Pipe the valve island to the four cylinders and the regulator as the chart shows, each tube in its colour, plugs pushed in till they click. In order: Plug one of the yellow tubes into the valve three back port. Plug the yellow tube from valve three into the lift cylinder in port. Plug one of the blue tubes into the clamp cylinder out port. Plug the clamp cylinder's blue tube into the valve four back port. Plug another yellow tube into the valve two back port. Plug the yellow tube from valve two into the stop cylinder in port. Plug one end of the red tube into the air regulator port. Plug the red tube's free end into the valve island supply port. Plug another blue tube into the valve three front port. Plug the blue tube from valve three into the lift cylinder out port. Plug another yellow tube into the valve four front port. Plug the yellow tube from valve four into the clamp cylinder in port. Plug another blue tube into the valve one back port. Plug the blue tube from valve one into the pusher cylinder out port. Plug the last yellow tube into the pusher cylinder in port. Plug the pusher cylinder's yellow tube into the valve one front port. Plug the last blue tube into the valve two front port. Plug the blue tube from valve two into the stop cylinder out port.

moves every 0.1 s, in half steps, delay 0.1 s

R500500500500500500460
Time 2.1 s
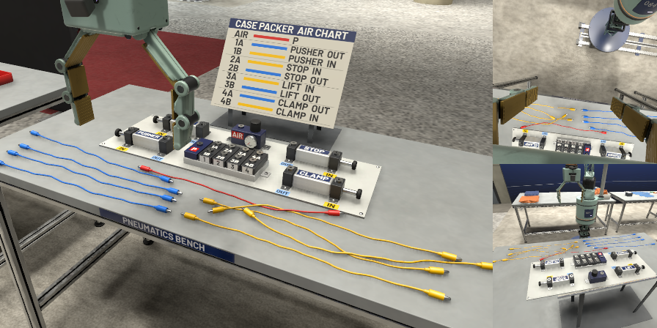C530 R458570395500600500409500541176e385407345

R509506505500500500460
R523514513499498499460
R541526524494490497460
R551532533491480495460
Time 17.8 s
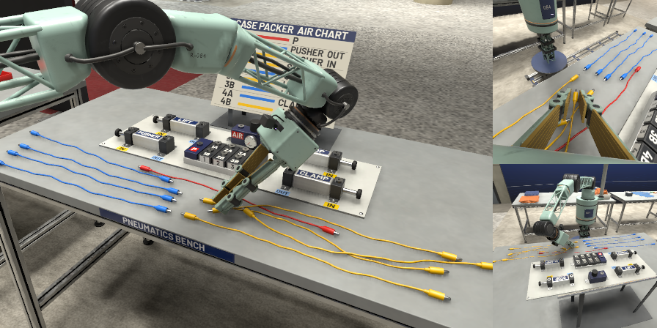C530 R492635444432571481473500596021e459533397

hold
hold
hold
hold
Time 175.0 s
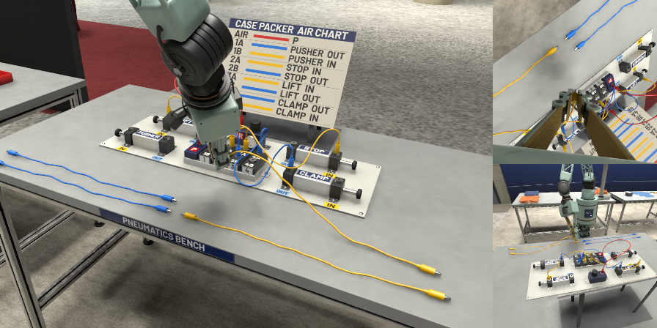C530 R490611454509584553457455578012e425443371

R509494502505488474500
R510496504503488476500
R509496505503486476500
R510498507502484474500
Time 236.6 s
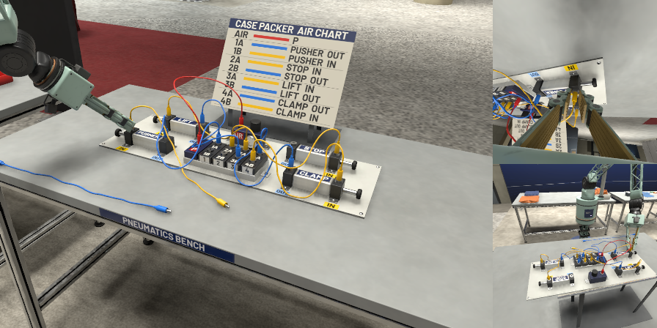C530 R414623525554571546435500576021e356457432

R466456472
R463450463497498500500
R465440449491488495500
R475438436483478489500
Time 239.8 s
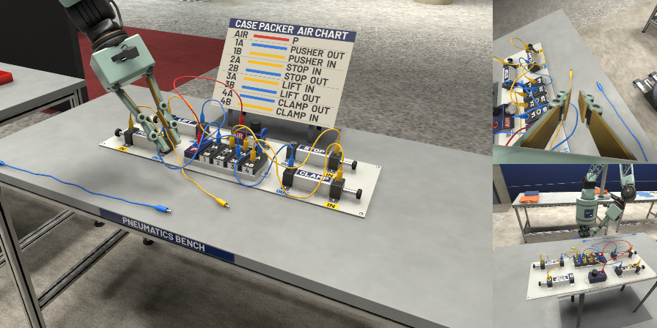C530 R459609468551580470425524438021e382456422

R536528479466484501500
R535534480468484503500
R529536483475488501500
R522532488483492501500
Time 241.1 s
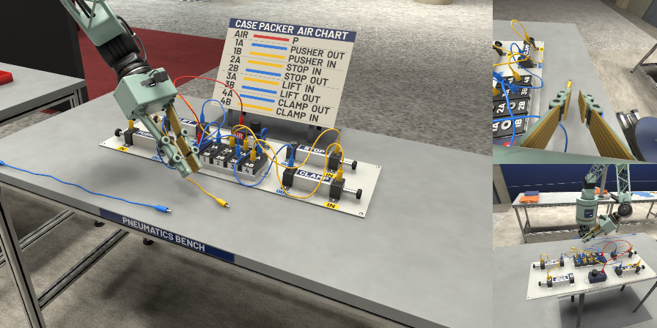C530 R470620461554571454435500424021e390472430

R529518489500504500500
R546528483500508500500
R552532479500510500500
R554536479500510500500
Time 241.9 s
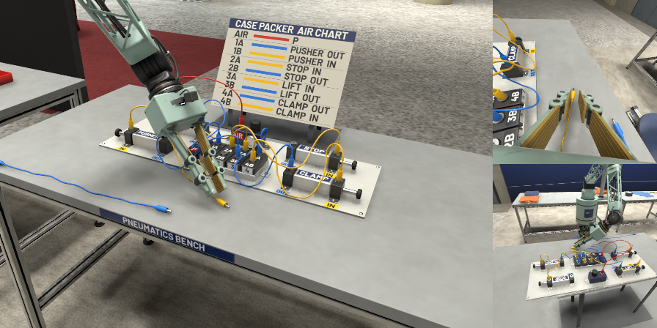C530 R487632454548571448427499431021e405486430

R510518493
R503510497
hold
hold
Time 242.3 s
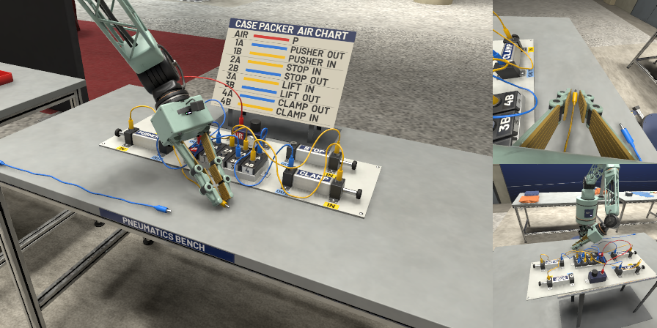C530 R489636453549571449427500431021e406488430

R500500500500500500479
hold
hold
hold
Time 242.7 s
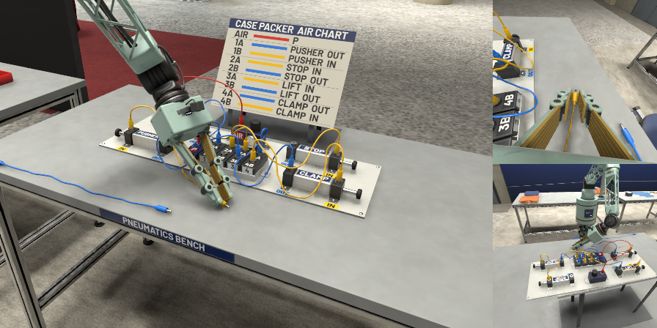C530 R489635453549571449427500431013e406488430

hold
hold
R499482504
R498464509501500501500
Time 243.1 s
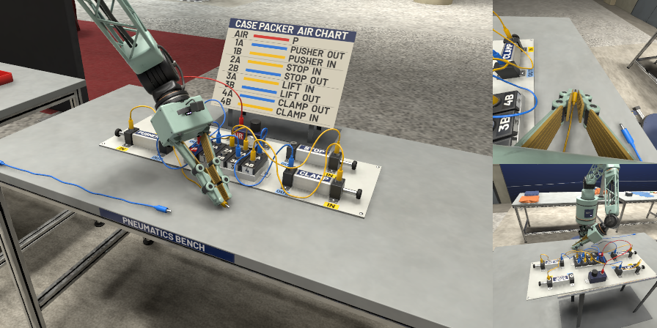C530 R489634453549570449428500431012e406487430

R495448512509502505500
R496444513516506509500
R498446514525510515500
R501454514532512518500
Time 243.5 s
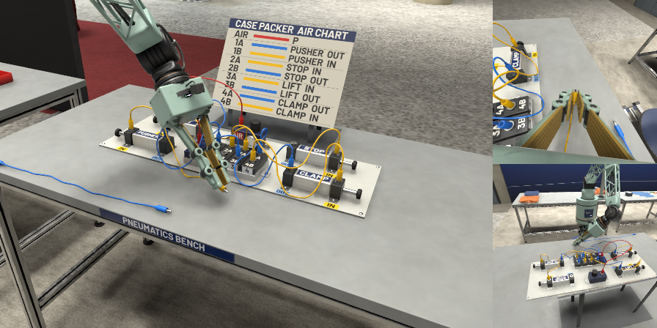C530 R488623456544578455425503434012e405475423

R501460514536510520500
R499464513536510520500
R498470511535510521500
R499474513535510521500
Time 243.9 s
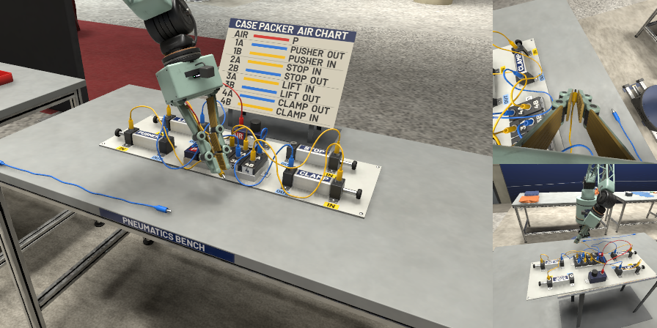C530 R488616459530591473420509441012e408461411

R499476516536512520500
R499478516536512520500
R498482514536510520500
R498486514538510521500
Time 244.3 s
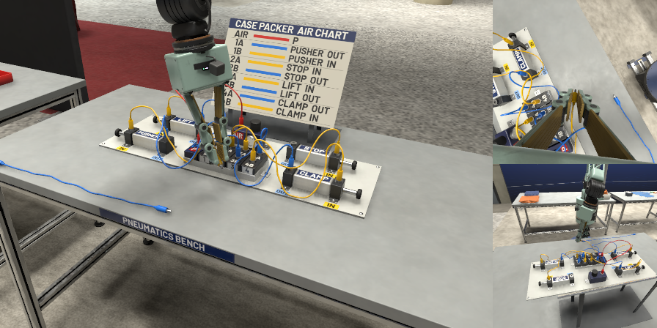C530 R487611462517598494414512451012e412453399

R498488514538510521500
R499490516536510520500
R499492516536510520500
R499494516538510518500
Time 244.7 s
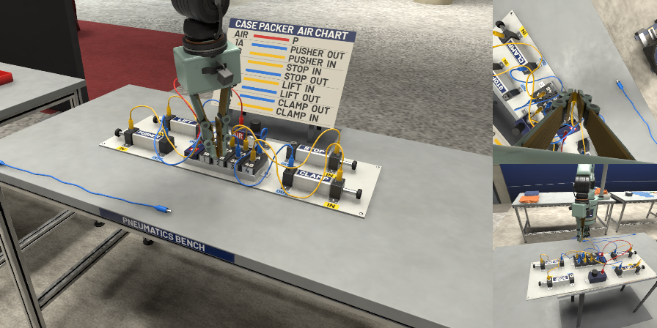C530 R487609465505598517409512461012e417449389

R498496514539508520500
R498498514538508521500
R499500516536510520500
R498504520536510520500
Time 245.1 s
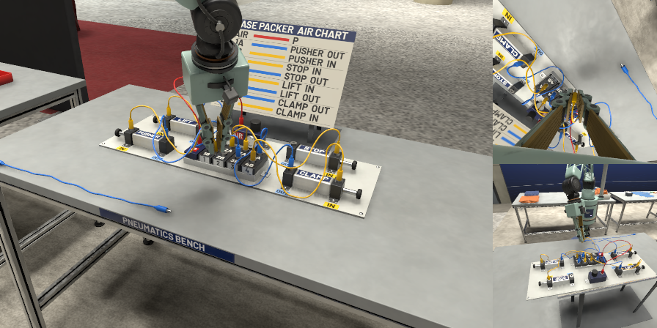C530 R486608469495591541405508470012e424449382

R497508521538510518500
R498512523538510518500
R497516530538510518500
R496522537535508516500
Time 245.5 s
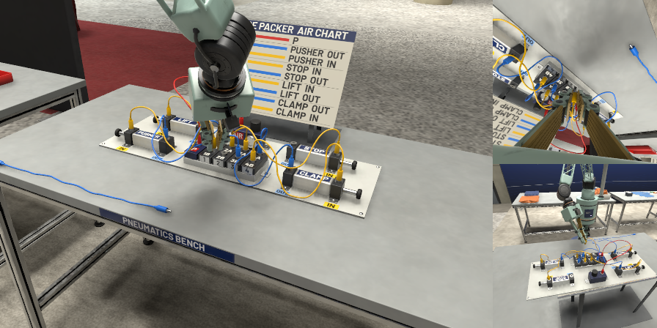C530 R485611474488578562402502479012e433455378

R495526550522506509500
R491528557
R488524557
R489520550
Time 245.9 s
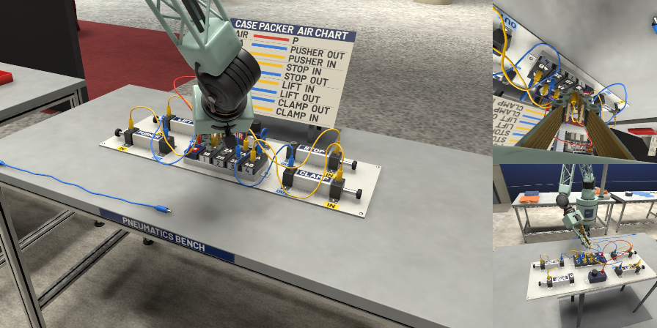C530 R483616485486571569402499481012e436463384

R493512540
R494510533
R494508527
R497506521
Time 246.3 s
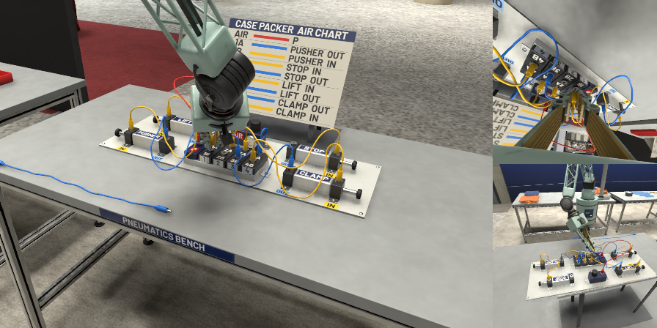C530 R482619493487571569402500481012e435466389

R499502510503500500500
R500500503
R500500500
hold
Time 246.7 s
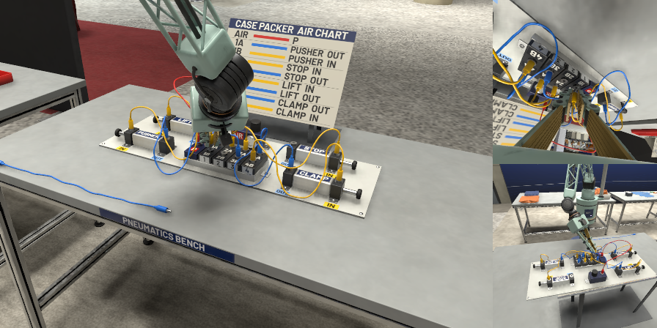C530 R481619494487570570402500481012e435467389

hold
hold
hold
hold
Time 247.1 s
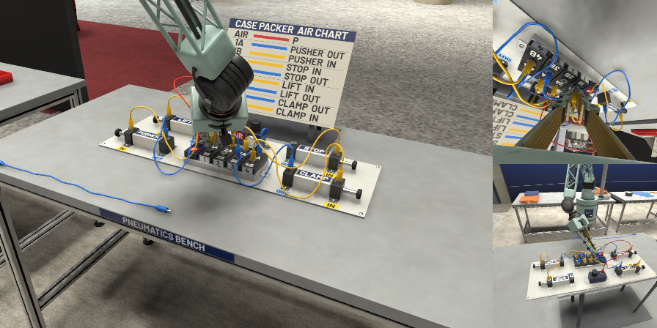C530 R481619494487570570402500481012e435467389

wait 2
R499504501
R499506501
R500510500
R500510500
R500512500
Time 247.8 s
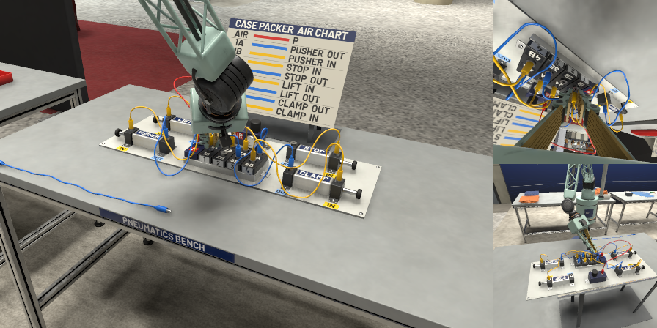C530 R481620494487570570402500481012e435468390

R500512500
R500514500
R500516500
R501518499
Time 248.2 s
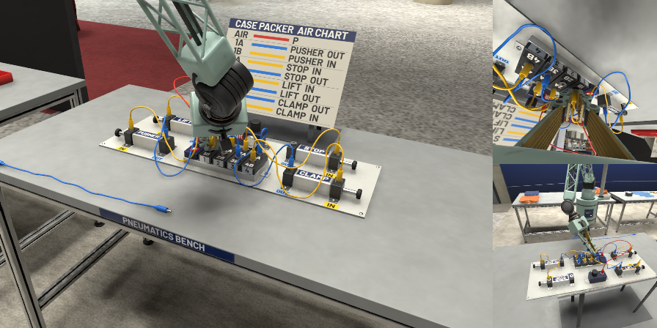C530 R481622494486570570402500481012e436470390

R501520499
R501524499
R500524500
hold
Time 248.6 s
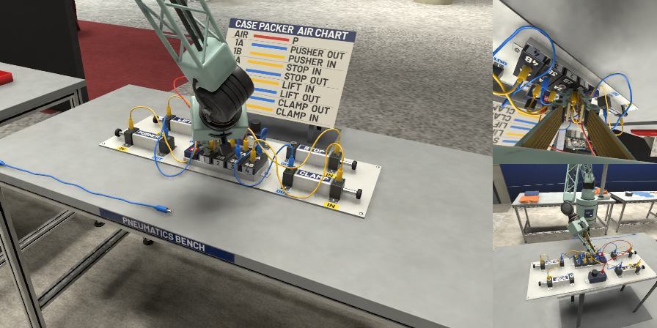C530 R481624494486569571402500481012e437471390

hold
R501506501
R501498501
R501496501
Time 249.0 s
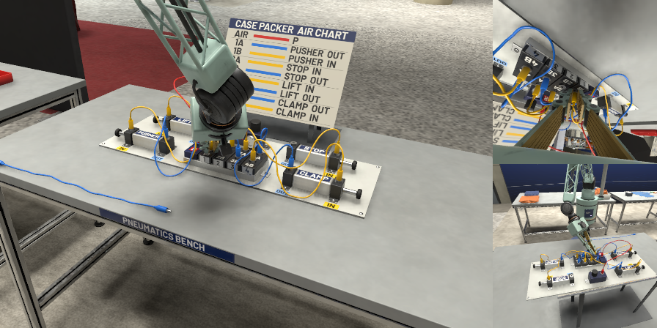C530 R481624494486570570402500481012e437470391

hold
hold
R503498500500500500510
R503500500500500500509
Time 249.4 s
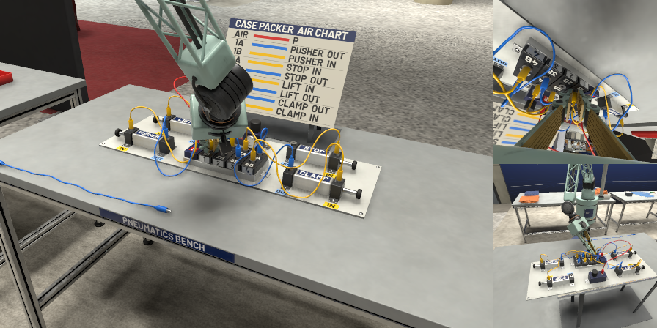C530 R481624494486570570402500481012e436470391

hold
hold
hold
hold
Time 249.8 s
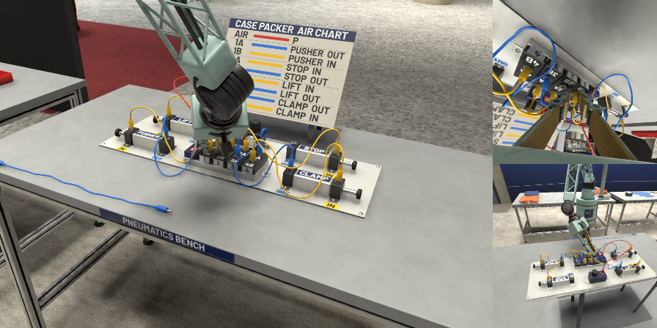C530 R482624494486570570402500481021e437470391

hold
hold
R501486487
R504472472
R510456457499500499500
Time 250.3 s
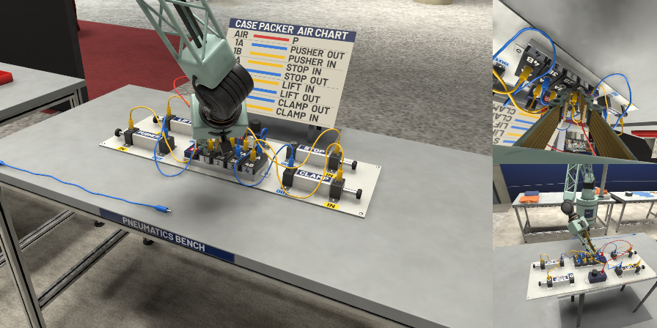C530 R482620491487570570402500481021e436467388

R509450451494498497500
R505446447487490491500
R499448448477484484500
R492458452469482480500
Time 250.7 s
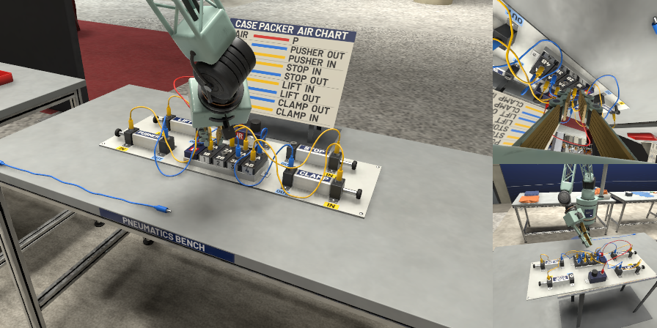C530 R483610480488576564403506476021e431455381

R484466455469482477500
R477478460468482476500
R470486464467484477500
R466492472466484477500
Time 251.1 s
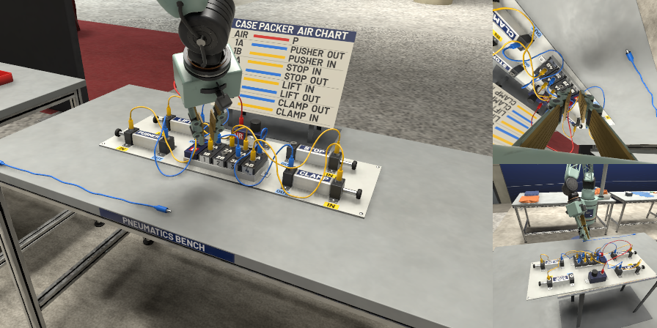C530 R479604471496589546409515462021e419444380

R462498476469484477500
R462502482469484477500
R462506482469484477500
R464508486469484477500
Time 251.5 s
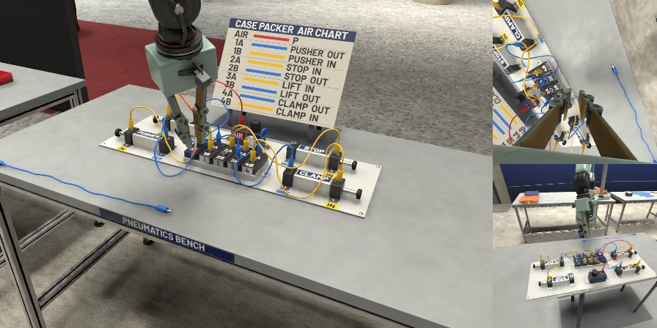C530 R471604466506596528417521448021e408438385

R463508487469484477500
R463508487469484477500
R463508487469486477500
R461508486469486477500
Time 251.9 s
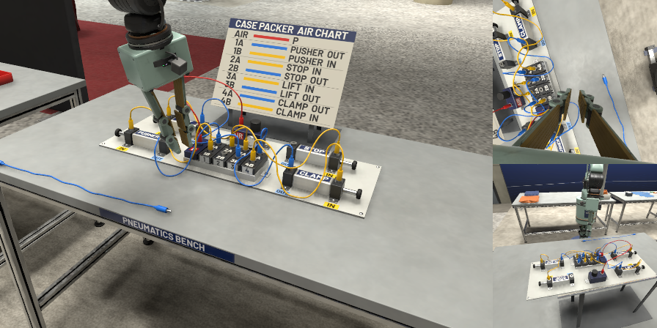C530 R463606463520598510428521434021e397436392

R460510488469484477500
R458510486471484476500
R458512486469484474500
R457516485469484474500
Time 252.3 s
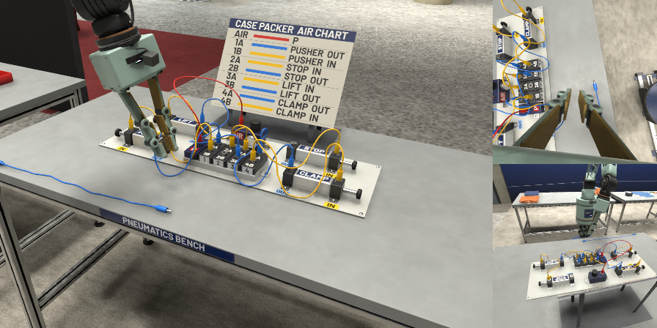C530 R454608460535594495440518422021e386437401

R457520485469484474500
R457524482469484474500
R455528483469484474500
R460534482471484476500
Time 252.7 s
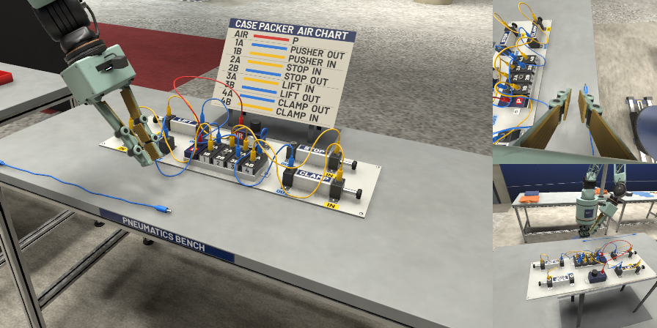C530 R445613456552583482453510412021e375443413

R465542482472486477500
R471544481477488481500
R481540485484492485500
R488534486491496492500
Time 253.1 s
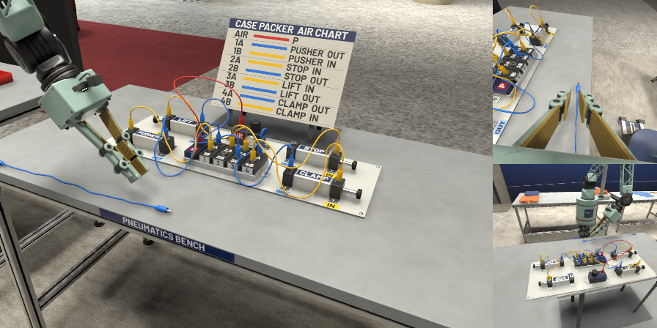C530 R439621452565572475462501407021e368454426

R494530489
R495516493
hold
hold
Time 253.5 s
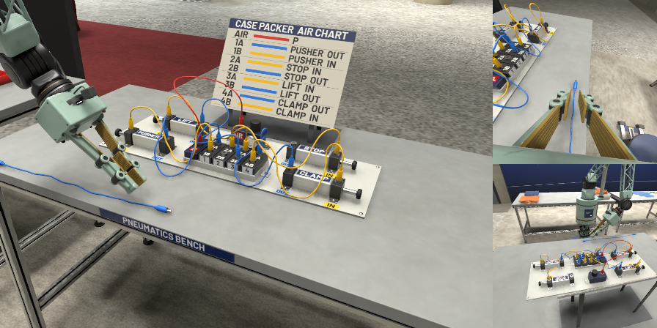C530 R438625450566571474463500407021e368457428

hold
hold
R517508494
R533516487
R547524481
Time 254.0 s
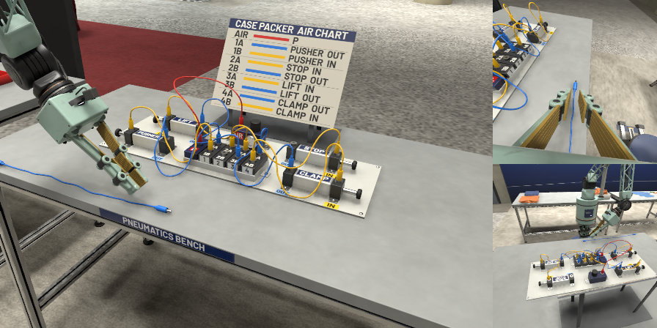C530 R442627449565571474463500407021e371458428

R552524479
R549526480
R539526484
R524524489
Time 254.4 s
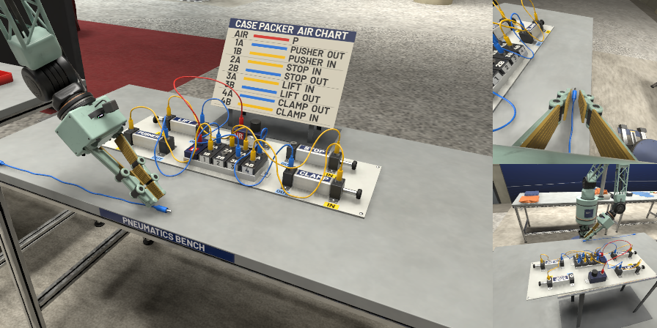C530 R452633445565571473462500407021e380462428

R513520495
R504512498
hold
hold
